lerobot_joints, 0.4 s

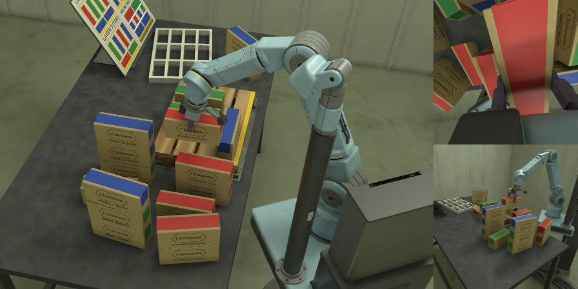R joints -34 20 14 108 -16 51 -25, 396 345 964, 8 14 -99, 87 -50 0, 57. Torso joints 438. Base. Camera -735 663 2072, 66 -24 -71, -31 -95 3
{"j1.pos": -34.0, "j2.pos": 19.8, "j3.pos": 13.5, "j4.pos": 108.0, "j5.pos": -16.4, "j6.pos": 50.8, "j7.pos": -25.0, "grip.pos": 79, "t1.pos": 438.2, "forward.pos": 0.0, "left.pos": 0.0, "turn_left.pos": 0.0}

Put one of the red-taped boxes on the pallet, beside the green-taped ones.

{"j1.pos": -30.8, "j2.pos": 30.0, "j3.pos": 12.1, "j4.pos": 100.5, "j5.pos": -16.9, "j6.pos": 47.8, "j7.pos": -28.2, "grip.pos": 66, "t1.pos": 438.3, "forward.pos": 0.0, "left.pos": 0.0, "turn_left.pos": 0.0}
